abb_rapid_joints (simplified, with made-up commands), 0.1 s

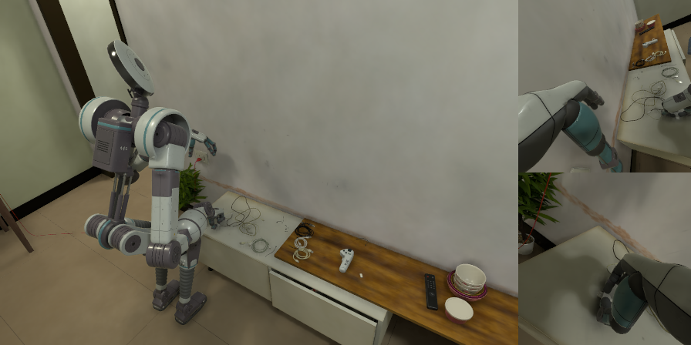R joints -6 13 -16 118 -16 -44 26, 336 -135 427, 0 0 -100, 100 4 0, 2, tips 24 41 133, 27 71 135, 8 54 85. L joints 44 25 -23 136 45 -95 -8, 509 48 791, 0 -1 -100, -53 85 -1, 119, tips 21 13 152, 30 -130 154, 6 -130 154. Torso joints 363. Camera -727 -1204 1769, 68 47 -56, 52 -85 -9
T_ROB_R: MoveAbsJ [-5.8,13.1,-16.0,118.1,-15.5,-44.0,26.3], v10, fine, tool0;
T_ROB_R: g_MoveTo 1.7;
T_ROB_R: Set_thumb [24.4,40.6,133.2];
T_ROB_R: Set_index [27.0,71.1,135.4];
T_ROB_R: Set_middle [8.5,54.2,85.2];
T_ROB_L: MoveAbsJ [44.1,24.6,-22.9,135.9,44.5,-94.5,-8.3], v10, fine, tool0;
T_ROB_L: g_MoveTo 119.0;
T_ROB_L: Set_thumb [21.4,13.5,151.9];
T_ROB_L: Set_index [29.9,-129.6,153.6];
T_ROB_L: Set_middle [5.8,-130.1,154.5];
Set_torso [363.1];

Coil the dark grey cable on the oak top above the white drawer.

T_ROB_R: MoveAbsJ [-5.8,13.1,-16.0,118.2,-15.5,-44.2,26.2], v10, fine, tool0;
T_ROB_R: g_MoveTo 0.0;
T_ROB_R: Set_thumb [25.3,47.7,130.6];
T_ROB_R: Set_index [28.1,64.6,132.8];
T_ROB_R: Set_middle [8.5,54.3,82.5];
